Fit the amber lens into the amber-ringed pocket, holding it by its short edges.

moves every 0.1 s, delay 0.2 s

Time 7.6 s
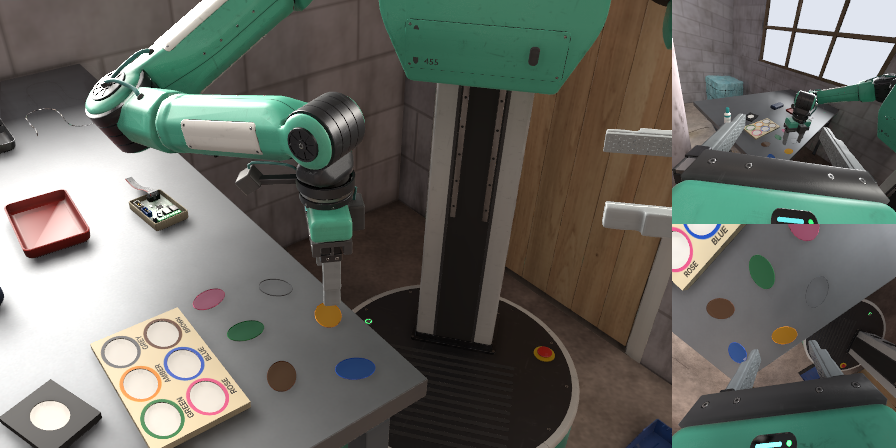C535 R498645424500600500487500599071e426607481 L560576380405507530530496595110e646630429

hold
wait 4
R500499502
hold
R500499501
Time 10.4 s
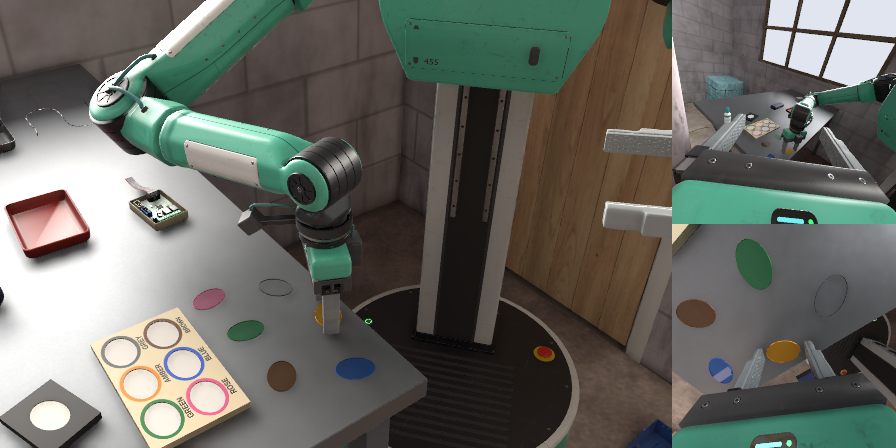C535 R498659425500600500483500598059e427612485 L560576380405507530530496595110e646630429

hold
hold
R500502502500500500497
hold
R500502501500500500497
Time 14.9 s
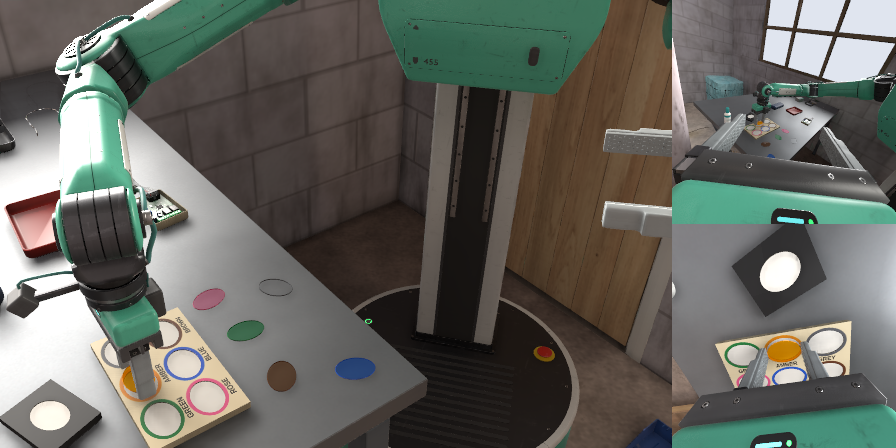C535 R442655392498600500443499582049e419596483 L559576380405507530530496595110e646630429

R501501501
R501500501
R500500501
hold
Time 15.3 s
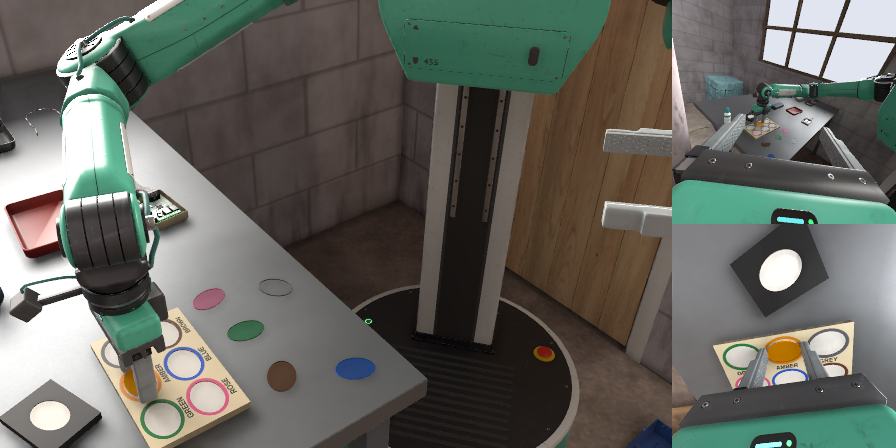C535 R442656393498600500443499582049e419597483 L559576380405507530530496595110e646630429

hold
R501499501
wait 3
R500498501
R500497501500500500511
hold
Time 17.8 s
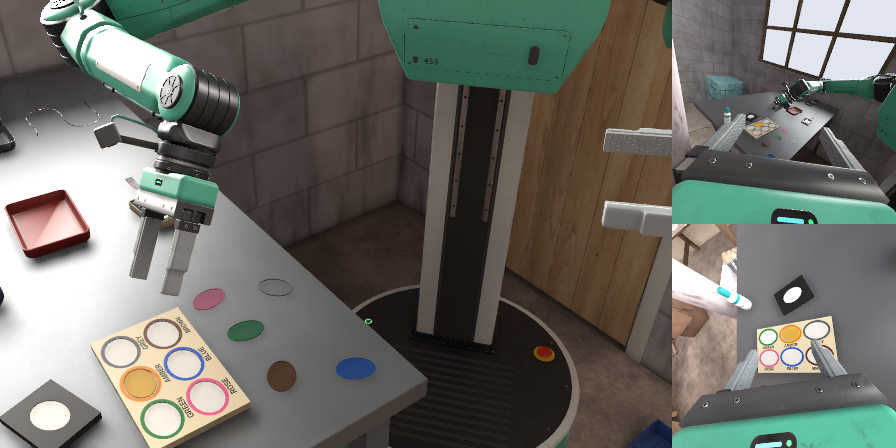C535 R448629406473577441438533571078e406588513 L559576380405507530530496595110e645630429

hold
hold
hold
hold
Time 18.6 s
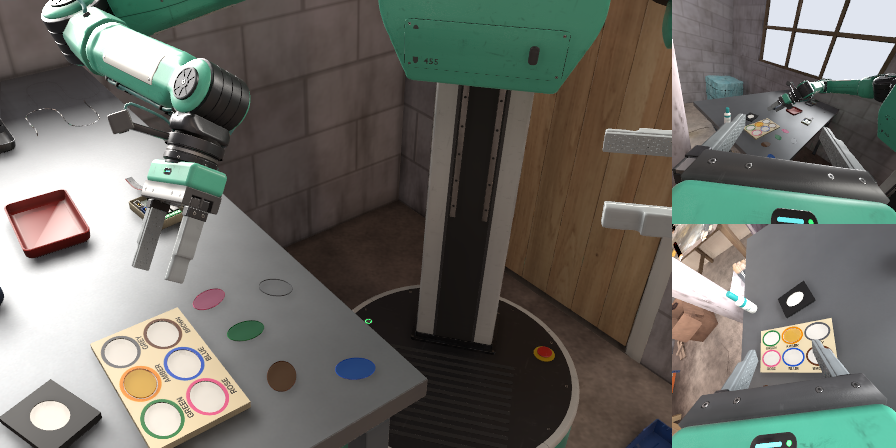C535 R449627407472574439437534570081e406588513 L559576380405507530530496595110e645630429

hold
hold
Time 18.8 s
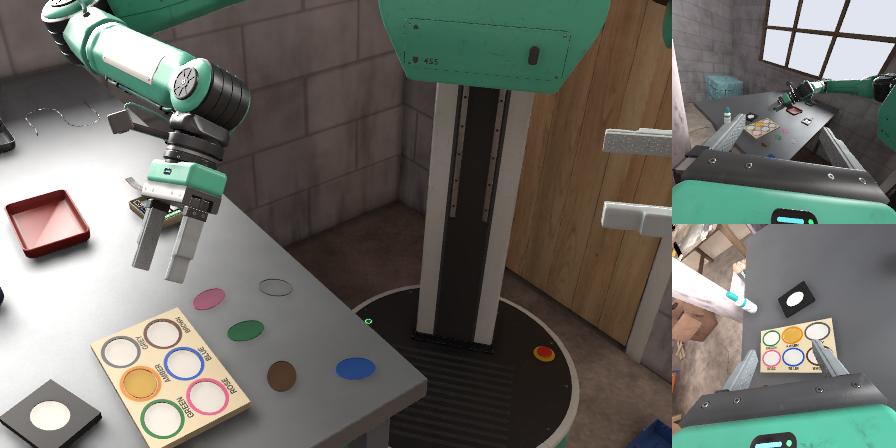C535 R449627407472574439437534570081e406588513 L559576380405507530530496595110e645630429

hold
hold
hold
hold
hold
hold
R501499501
done
